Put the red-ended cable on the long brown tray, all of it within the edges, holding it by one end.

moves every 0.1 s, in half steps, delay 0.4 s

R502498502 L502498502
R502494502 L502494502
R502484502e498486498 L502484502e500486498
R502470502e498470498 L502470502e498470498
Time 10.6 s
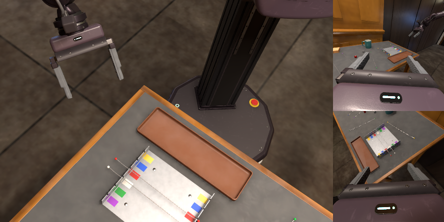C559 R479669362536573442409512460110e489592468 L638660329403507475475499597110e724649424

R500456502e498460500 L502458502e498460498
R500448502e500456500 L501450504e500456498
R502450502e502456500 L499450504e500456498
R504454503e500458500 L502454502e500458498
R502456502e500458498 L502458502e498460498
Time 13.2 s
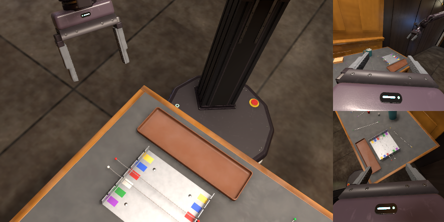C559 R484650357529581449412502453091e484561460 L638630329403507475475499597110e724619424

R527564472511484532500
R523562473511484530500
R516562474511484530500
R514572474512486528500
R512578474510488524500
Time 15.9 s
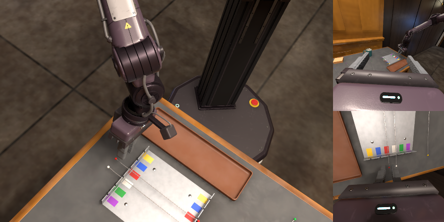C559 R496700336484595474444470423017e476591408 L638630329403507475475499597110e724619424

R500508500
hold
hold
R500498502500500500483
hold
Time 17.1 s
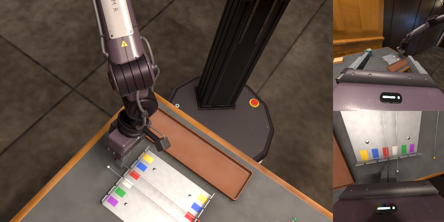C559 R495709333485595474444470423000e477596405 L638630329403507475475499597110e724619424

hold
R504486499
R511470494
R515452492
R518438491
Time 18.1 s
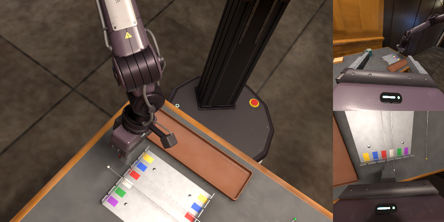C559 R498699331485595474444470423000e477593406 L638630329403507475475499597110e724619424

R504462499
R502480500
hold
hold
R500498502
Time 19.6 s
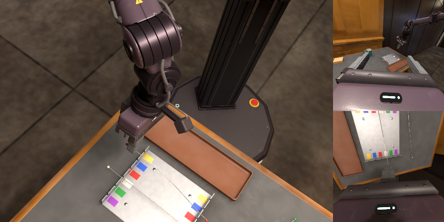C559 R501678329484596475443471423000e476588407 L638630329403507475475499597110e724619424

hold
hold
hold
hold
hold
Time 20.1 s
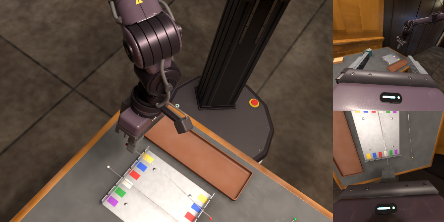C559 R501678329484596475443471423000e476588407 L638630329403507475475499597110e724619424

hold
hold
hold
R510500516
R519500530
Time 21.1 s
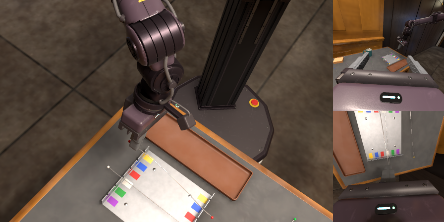C559 R503678332484596475443471423000e475588409 L638630329403507475475499597110e724619424

R547526569
R531548546
R514566525
R502568512
R494564509500502500500
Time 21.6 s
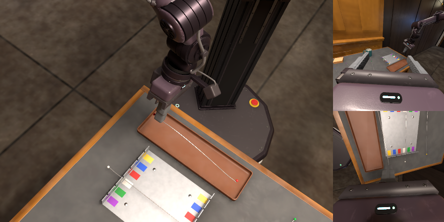C559 R517680352484595475442470424000e474586412 L638630329403507475475499597110e724619424

R490556509
R490548509e502508490
R493540507
R495530503
R499524506
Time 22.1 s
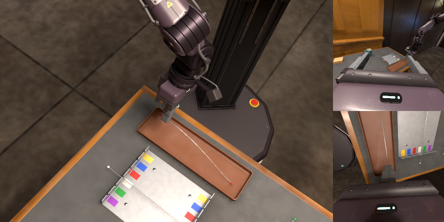C559 R521698359483596476441470424000e476592409 L638630329403507475475499597110e724619424

R499518504
R500510502
R500504502
hold
R500498502
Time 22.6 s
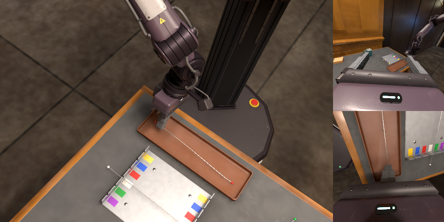C559 R519707360483596476441470425000e476594408 L638630329403507475475499597110e724618424

R500498502500500500513
hold
hold
hold
hold
hold
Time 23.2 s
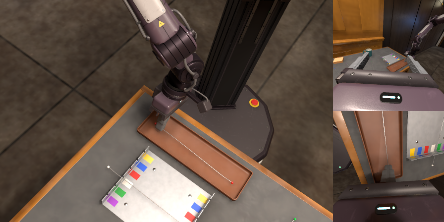C559 R519709360483596476442470424000e476595407 L638630329403507475475499597110e724618424

R502496502
R503482507
R504462511500500500540
R510442516500500500540
R513426520500500498540
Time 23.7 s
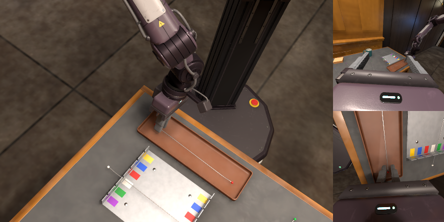C559 R519709360484596476442471424013e476595407 L638630329403507475475499597110e724618424

R514414523500500498540
R514416525500500500540
R509434520500500500540
R506458513
R503480507
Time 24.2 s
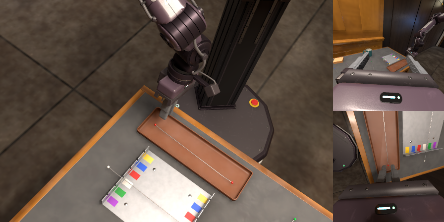C559 R522694363485596475441471424013e475589412 L638630329403507475475499597110e724618424

hold
hold
hold
hold
hold
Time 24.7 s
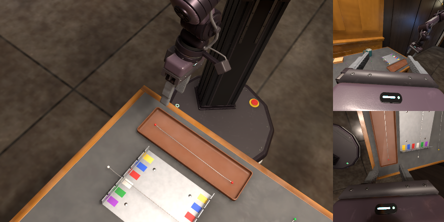C559 R524681367485596475441471424060e474583416 L638630329403507475475499597110e724619424

hold
hold
hold
hold
hold
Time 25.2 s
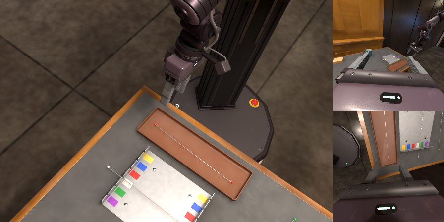C559 R524681367485596475441471424060e474583416 L638630329403507475475499597110e724618424

hold
hold
hold
hold
hold
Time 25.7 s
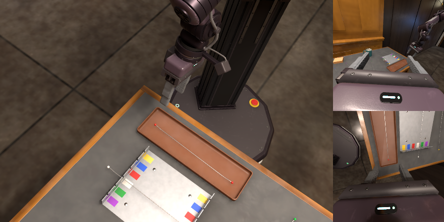C559 R524681367485596475441471424060e474584416 L638630329403507475475499597110e724618424

done
